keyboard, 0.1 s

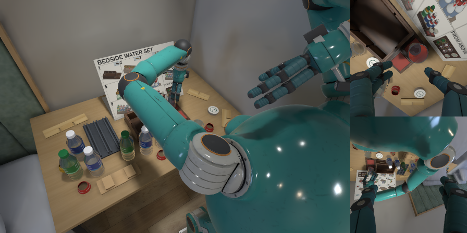R 208 250 325, -62 78 9, -46 -28 -84, 126, tips 0 -75 146, 12 74 147, -12 74 147. L 65 632 717, 0 100 0, 21 0 98, 67, tips 0 42 146, 12 -41 147, -12 -41 147. Base. Camera 775, 6 75 66, 100 -9 0

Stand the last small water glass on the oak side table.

L> a7 f2 w9
